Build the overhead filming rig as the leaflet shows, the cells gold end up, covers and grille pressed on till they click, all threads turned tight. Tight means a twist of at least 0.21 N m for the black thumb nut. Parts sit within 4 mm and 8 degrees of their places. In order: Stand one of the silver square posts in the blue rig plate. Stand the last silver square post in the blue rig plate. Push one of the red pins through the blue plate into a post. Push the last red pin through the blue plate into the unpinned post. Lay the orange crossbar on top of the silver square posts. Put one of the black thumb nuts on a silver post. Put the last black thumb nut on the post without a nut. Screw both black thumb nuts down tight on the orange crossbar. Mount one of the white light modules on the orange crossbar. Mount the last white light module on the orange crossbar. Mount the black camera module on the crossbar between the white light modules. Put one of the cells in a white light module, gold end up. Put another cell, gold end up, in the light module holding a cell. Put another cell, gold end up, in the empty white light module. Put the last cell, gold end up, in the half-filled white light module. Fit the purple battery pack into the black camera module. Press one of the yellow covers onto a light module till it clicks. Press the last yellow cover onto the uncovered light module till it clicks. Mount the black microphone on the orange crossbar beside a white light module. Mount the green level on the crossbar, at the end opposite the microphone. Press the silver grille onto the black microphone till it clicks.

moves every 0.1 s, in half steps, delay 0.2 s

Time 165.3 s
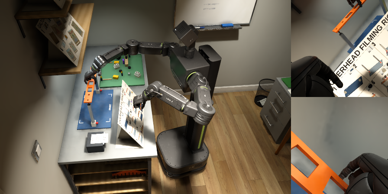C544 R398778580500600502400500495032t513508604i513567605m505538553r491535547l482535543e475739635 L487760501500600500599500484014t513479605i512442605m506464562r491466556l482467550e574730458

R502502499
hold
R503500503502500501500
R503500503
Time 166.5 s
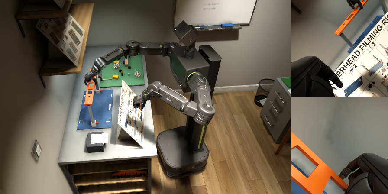C544 R398781579500600504400500494032t513508604i513567605m505538553r491535547l482535543e475740634 L487760501500600500599500484014t513479605i512442605m506464562r491466556l482467550e574730458

R503512503
R503512503
R503510503
hold
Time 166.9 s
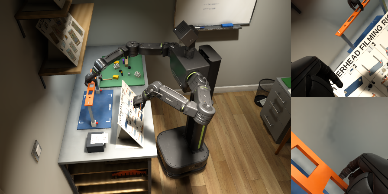C544 R398784579500600504400500494032t513508604i513567605m505538553r491535547l482535543e474741634 L487760501500600500599500484014t513479605i512442605m506464562r491466556l482467550e574730458

hold
hold
R501496502500502500500t500515499i501485498r500501500
R501498502t500507500i500493500
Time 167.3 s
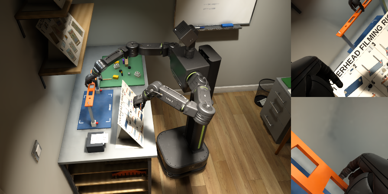C544 R398785579500600504400500494032t513508604i513567605m505538553r491535547l482535543e474742634 L487760501500600500599500484014t513479605i512442605m506464562r491466556l482467550e574730458

Rt500499500i500501500r500499500
R504498501500498500500r500499500
Rt500499500i500502500
R503494503t500498500i500502500
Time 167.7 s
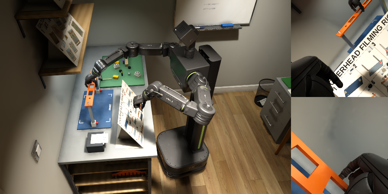C544 R398785579500600504400500495034t512506604i512568606m505538553r491535547l482535543e474742634 L487760501500600500599500484014t513479605i512442605m506464562r491466556l482467550e574730458

R503482503t500496500i500503500
R504468501t500495500i500507500m500499504r500499503l500500501e500478492
R506458500t500497500m500500505l500498505e500474492
R512452502t500504500i500497500m500499509r500499507l501498507
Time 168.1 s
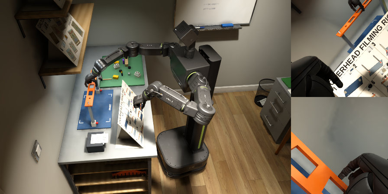C544 R398784579500600504400500494039t512503604i512571606m505538553r491535547l482535543e474742634 L487760501500600500599500484014t513479605i512442605m506464562r491466556l482467550e574730458

R529446507500498500500i500496500r500500506
R552444509498496499500t500505500e506466544
R581460510498490499500t500504500i500496500m500500501e511452566
R604486509498486499500t500504500e519442577
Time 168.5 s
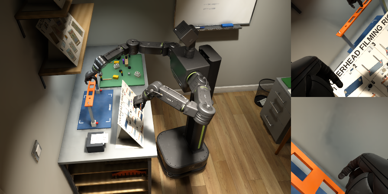C544 R400777579500600504400500494036t512505604i512572606m505536562r491534555l482533550e475738635 L487761501500600500599500484014t513479605i512442605m506464562r491466556l482467550e574730458

R613526505499482498500t500504500i500496500e520454573
R609562500499480498500t500501500i500499500e514484558
R590586492499478496500t501506500i501493499m500500499r500500499l500500499e505514539
R570596484499478496500t500501500i500498500r500499500
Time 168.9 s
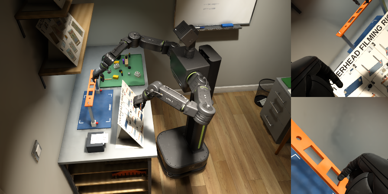C544 R415775580498600503401499486030t512510604i512568606m505536563r491534555l482533550e477730647 L487760501500600500599500484014t513479605i512442605m506464562r491466556l482467550e574730458

R546590479499480496500i500501500m500501500r500500501
R530580478499482498500t500499500m500500501r500500501
R515560479498486499500i500502500
R503544482498488499500
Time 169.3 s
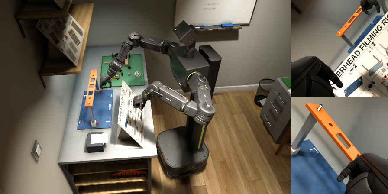C544 R425789577499600503403500475027t512511604i513566605m505537562r491534556l482533550e478733652 L487760501500600500599500484014t513479605i512442605m506464562r491466556l482467550e574730458

R500526487
hold
R501504498500498500500
hold
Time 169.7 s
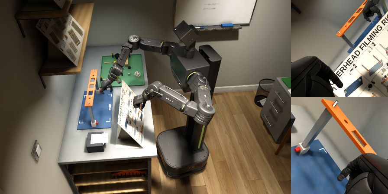C544 R426797574500600503405501469028t513511604i513567605m505537563r491534556l482533550e477737650 L487760501500600500599500484014t513479605i512442605m506464562r491466556l482467550e574730458

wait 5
R500498500
hold
hold
hold
hold
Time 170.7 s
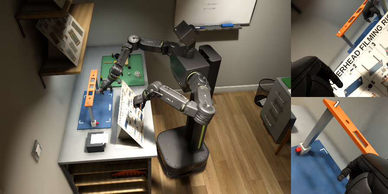C544 R426797574500600503405501468028t513511604i513567605m505537563r491534556l482533550e476738650 L487760501500600500599500484014t513479605i512442605m506464562r491466556l482467550e574730458

B500496494
B501489483
B501480470
R499500512 B501472457
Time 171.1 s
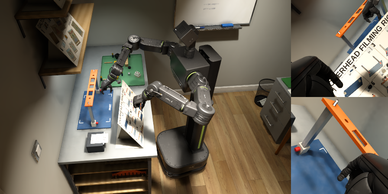C544 R425797576500600503405501470028t513511604i513567605m505537563r491534556l482533550e477738651 L486761502499600500598501482014t513479605i512442605m506464562r491466556l482467550e573730459

B500465446
B500459437
B500454431
B500451425
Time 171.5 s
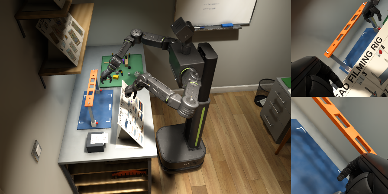C544 R421797610500600503402501483028t513511604i513567605m505537563r491534556l482533550e481738673 L472761529500600500595500470014t513479605i512442605m506464562r491466556l482467550e554730471

B500449421
B499448419
B499448421
B500450424
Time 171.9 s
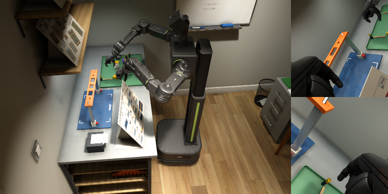C544 R425797664501600503400501504028t513511604i513567605m505537563r491534556l482533550e497738712 L456761574500600500586500449014t513479605i512442605m506464562r491466556l482467550e526730499

B500454429
B500459436
B500464446
B501471457
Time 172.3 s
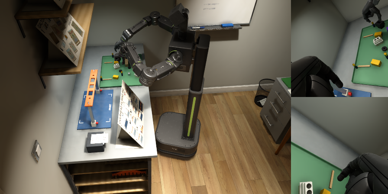C544 R440797717501600502403501526028t513511604i513567605m505537563r491534556l482533550e521738749 L451760622500600500573500432014t513479605i512442605m506464562r491466556l482467550e502730534

B501479468
B501488480
hold
hold
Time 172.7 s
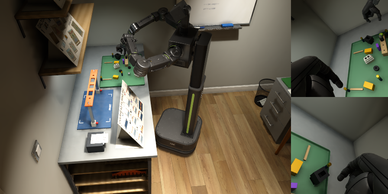C544 R453797744501600502407501537028t513511604i513567605m505537563r491534556l482533550e539738768 L453760649500600500565500424014t513479605i512442605m506464562r491466556l482467550e492730558

hold
hold
hold
L500520520500496500500t500501500i500499500
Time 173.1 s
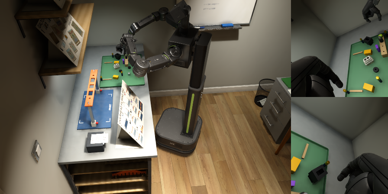C544 R453797744502600502407501537028t513511604i513567605m505537563r491534556l482533550e541738769 L453761648500600500565500424014t513479605i512442605m506464562r491466556l482467550e491730560

L494542535500492500500t500507500i500493500
L486570554500486500500t500509500i500491500
L482586569500482500500
L478598579500480500500i500497500
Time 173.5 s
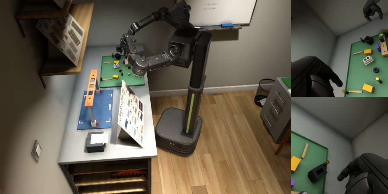C544 R453797744502600502407501538028t513511604i513567605m505537563r491534556l482533550e541738769 L452764652500600500566500425020t513483605i512437605m506463562r491466556l482467550e490730561

L478602586501480502500e442506588
L477604588501480502500
L478604590501478502500
L477604588501478502500
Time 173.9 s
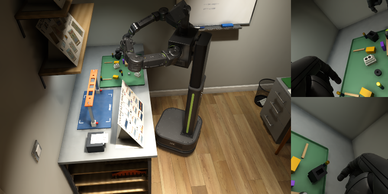C544 R453797744502600502407501537028t513511604i513567605m505537563r491534556l482533550e541738769 L448779664500600499574499433028t513488605i512433605m506463562r491466556l482467550e482731572

L477606588501478502500
L477606588501478502500
L478608586501478502500
L479610583501480502500e477562613
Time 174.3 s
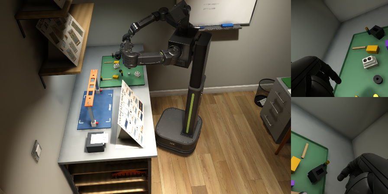C544 R453797744502600502407501538028t513511604i513567605m505537563r491534556l482533550e541738769 L444796678501600499582499442028t513488605i512433605m506463562r491466556l482467550e473735588

Re497498497 L480610579502480504500e486564609
L483608571502482504500e494566603
L486604558503482503500e500568591
L492594543503486501500
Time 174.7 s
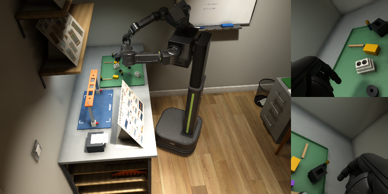C544 R453797744502600502407501537028t513511604i513567605m505537563r491534556l482533550e541737769 L440814691501600499587499452028t513488605i512433605m506463562r491466556l482467550e469744606

L496582526501490502500
L498566512501494502500
L499550503
L500530500
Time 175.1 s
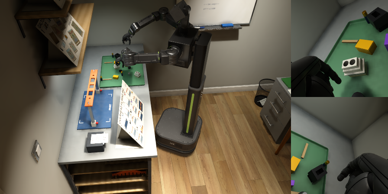C544 R453797745502600502407501537028t513511604i513567605m505537563r491534556l482533550e541737769 L438828698500600499591499458028t513488605i512433605m506463562r491466556l482467550e469753618

hold
L502506499
hold
hold
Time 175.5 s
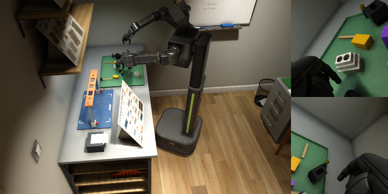C544 R453797744502600502407501537028t513511604i513567605m505537563r491534556l482533550e541737769 L438834698500600500591500459028t513488605i512433605m506463562r491466556l482467550e470758620

hold
L501508497
L500518496
L500528496
L500532496t500496500i500503500
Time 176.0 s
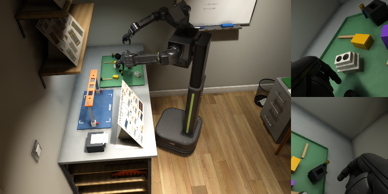C544 R453797744502600502407501537028t513511604i513567605m505537563r491534556l482533550e541737769 L438834698500600500591500459028t513488605i512433605m506463562r491466556l482467550e470758620

L500528496t500494500i500505500
L501522497t500494500i500505500
L502512499502500499500t500495500i500505500
L504508498t500496500i500505500
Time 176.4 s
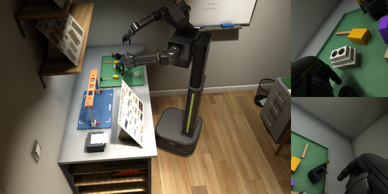C544 R453797744502600502407501537028t513511604i513567605m505537563r491534556l482533550e541737769 L438839698500600499591500459023t513485605i512435605m506463562r491466556l482467550e471761621

Lt500496500i500505500
L501502497t500495500i500505500
Lt500497499i501503499
Lt500493498i501507498m500500498r500500499l500500499
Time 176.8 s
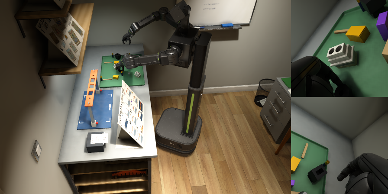C544 R453797744502600502407501537028t513511604i513567605m505537563r491534556l482533550e541737769 L438841698500600500591500459016t513480605i512440605m506463562r491466556l482467550e471763621

Lt501489497i502511497m500500497r500500497l500500498
Lt501489497
Lm500500497r500500497l501500498
Li501510498l501500498
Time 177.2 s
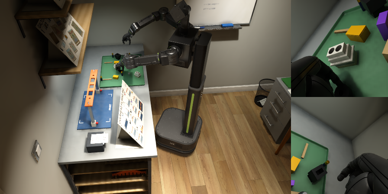C544 R453797744502600502407501537028t513511604i513567605m505537563r491534556l482533550e541737769 L438841698500600500591500459014t513479604i513442605m506463561r491466554l482467549e471763621

L504490498m500500497r500500498e499488503
L504476498r500500498l500500498
R504508485500496500500 L499452498
R508528464500486500500 L496432495500502500500m500500498r500500498l500500498
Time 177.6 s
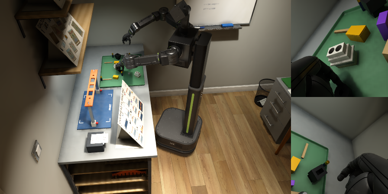C544 R453797744502600502407501537028t513511604i513567605m505537563r491534556l482533550e541737769 L438841698500600500591500459014t513479604i513442605m506463557r492467551l483467547e471762621

R511548436498476501500 L485408491500506500500
R515566409498464501500 L476388484500510500500e490432467
R517578393498458501500 L464372478500514500500m500499498r500499499l500499499e491424465
R520584380496454502500 L457362475500516500500e495422463
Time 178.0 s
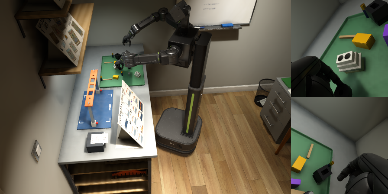C544 R454800740501600502405501532028t513511604i513567605m505537563r491534556l482533550e540739769 L437832697500600500591500458014t513479604i513442605m506463555r492467549l482467545e470757618

R521590382496454502500 L450360471500516500500e500426459
R518592392496458502500 L446360471500516500500
R516592412496464502500 L443360470500516500500t502490498r500499499l500499499
R511590436498472501500 L443360470500518500500
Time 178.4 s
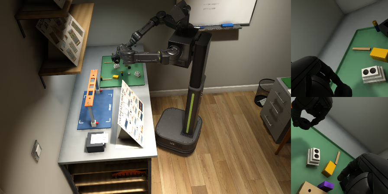C544 R456813723501600501400501509028t513511604i513567605m505537563r491534556l482533550e536746765 L430811694500600500587500451014t513479604i513442605m506462553r492466548l482466544e469744612

R507580462498482501500l500500501 L444364472500518500500
R505566482 L446368471500516500500e506458493
R504546494 L454378474500514500500r500499499e506462499
R504524498 L459392476500512500500e505468507
